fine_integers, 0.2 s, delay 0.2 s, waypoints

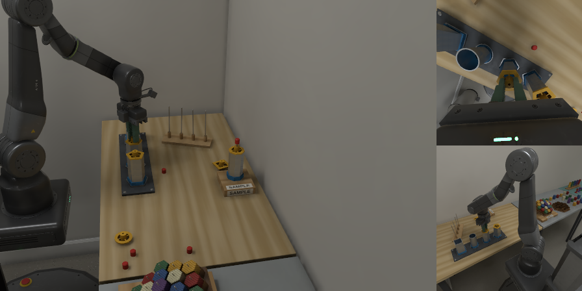R 401 156 933, 0 0 -100, 56 -83 0, 17. Base. Camera 391 -1177 1672, 20 84 -50, 98 -21 4
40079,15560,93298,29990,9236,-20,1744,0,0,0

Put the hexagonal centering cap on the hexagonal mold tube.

40083,15548,93302,30061,9100,31,2844,-30,-27,0
